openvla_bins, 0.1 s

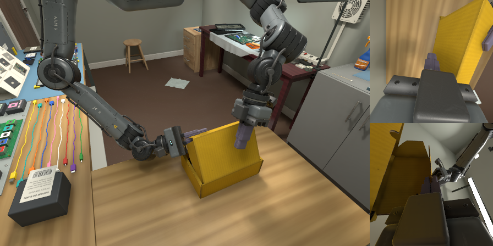R 62 33 626, 94 -29 -16, -28 -96 8, 6. L 160 61 564, -20 93 30, -42 -36 83, 0. Base. Camera 1437, 0 -77 -64

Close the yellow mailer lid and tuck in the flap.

128 128 128 131 128 128 9 122 130 134 132 131 125 0 128 128 128
